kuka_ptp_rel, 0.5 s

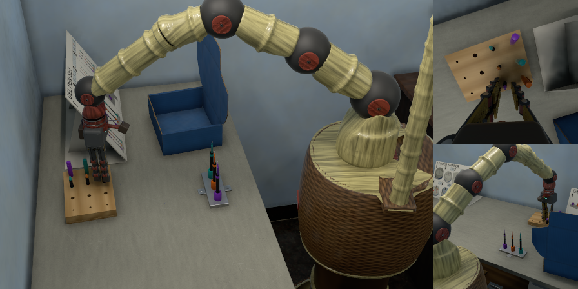R joints -1 56 0 73 0 51 0, 780 9 67, 0 0 -100, 2 -100 0, 25. Torso joints 246. Base. Camera 367 1310 1193, 5 -79 -61, -100 -6 0

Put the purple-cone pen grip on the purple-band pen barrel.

PTP_REL {A1 -0.02, A2 0.75, A3 0.36, A4 -0.39, A5 0.00, A6 -0.73, A7 0.02}
